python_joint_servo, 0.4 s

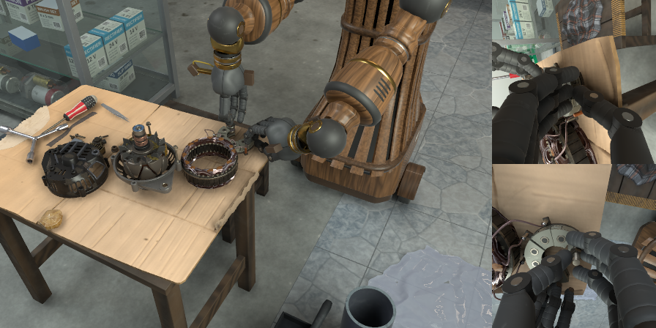R joints 8 -6 93 -6 -101 166, 494 -196 551, 0 0 -100, -97 -24 0, 8, tips 0 -11 144, 23 1 145, 0 15 147, -23 4 145. L joints 36 -14 26 45 -81 -117, 513 -112 526, -30 -79 -54, 20 50 -84, 0, tips 0 7 144, 23 -4 146, 0 -7 147, -23 -8 148. Torso joints 583. Camera 1271 288 1242, -64 -37 -68, -48 88 -2
right.servo_j([0.146, -0.111, 1.625, -0.113, -1.768, 2.893])
right.gripper.move(0.008)
right.move_thumb(0.000, -0.011, 0.144)
right.move_index(0.023, 0.001, 0.145)
right.move_middle(0.000, 0.015, 0.147)
right.move_ring(-0.023, 0.004, 0.145)
left.servo_j([0.633, -0.245, 0.447, 0.787, -1.410, -2.038])
left.gripper.move(0.000)
left.move_thumb(0.000, 0.007, 0.144)
left.move_index(0.023, -0.004, 0.146)
left.move_middle(0.000, -0.007, 0.147)
left.move_ring(-0.023, -0.008, 0.148)
torso.move(0.583)

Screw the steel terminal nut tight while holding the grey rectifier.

right.servo_j([0.146, -0.111, 1.624, -0.113, -1.767, 2.891])
right.gripper.move(0.018)
right.move_thumb(0.000, -0.017, 0.145)
right.move_index(0.023, 0.007, 0.145)
right.move_middle(0.000, 0.020, 0.147)
right.move_ring(-0.023, 0.010, 0.145)
left.servo_j([0.636, -0.245, 0.439, 0.786, -1.406, -2.038])
left.move_thumb(0.000, 0.005, 0.144)
left.move_middle(0.000, -0.003, 0.146)
left.move_ring(-0.023, -0.004, 0.146)
